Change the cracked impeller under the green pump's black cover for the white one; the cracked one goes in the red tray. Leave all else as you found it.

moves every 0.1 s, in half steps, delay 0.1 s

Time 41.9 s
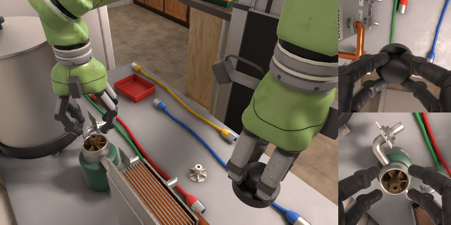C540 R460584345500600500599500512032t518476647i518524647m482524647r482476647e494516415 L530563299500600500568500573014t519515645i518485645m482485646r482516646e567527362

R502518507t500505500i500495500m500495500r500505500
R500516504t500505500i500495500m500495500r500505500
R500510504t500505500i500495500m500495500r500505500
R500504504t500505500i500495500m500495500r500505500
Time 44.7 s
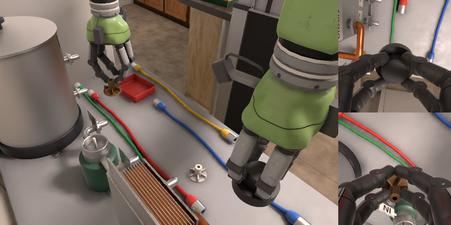C540 R466578384499600499597500475000t518493646i518507646m482514647r482486647e507529449 L530563299500600500568500573015t519515646i518485646m482485646r482517646e567527362

R509562598503530499500 Lt499493497i499511496m499511495r499488495
R509560598503530499500 Lt499492497i499512495m499513495r499487495
R509558598501532498500e540530567 Li499512495m499513495r499487495
R511554599500530500500e545528565 Li499513495m499514495r499486495e499500497
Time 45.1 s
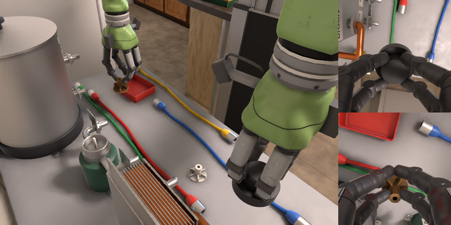C540 R469592407500600500588500452000t518493646i518507646m482514647r482486647e516536465 L530563299500600500568500573014t519515645i518485645m482485646r482516645e567527362

R510550601502530501500 Lt499492497i499513495m499514495r499486495
R512546597502528501500 Li499513495m499513495r499486495
R510540583502524501500 Li499512496m499513495r499486495
R509530566500520500500
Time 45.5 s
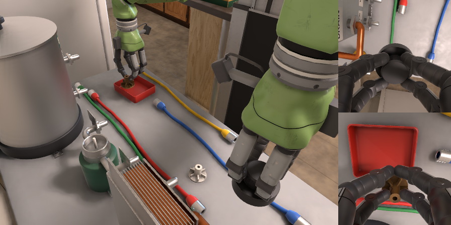C540 R471603427500600500575500434000t518493646i518507646m482514647r482486647e526540479 L530563299500600500568500573013t519515645i518485645m482485646r482516645e567527362

R504516538500512500500 Lt500493497i499512496m499512495r499487495
hold
Li499511496m499511496r499488496
Lt499494498i499511496m499511496r499488496
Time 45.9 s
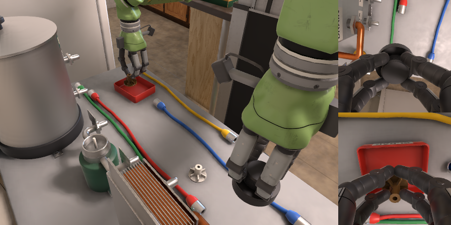C540 R472606434500600500570500429000t518493646i518507646m482514647r482486647e532541483 L530563299500600500568500573013t520515645i518485646m482485646r482516645e567527362

Li499511496m499511496r499488496
Li499511496m499511496r499488496
R501506503
R501522503 Lt499494498i499509497m499510496r499489496
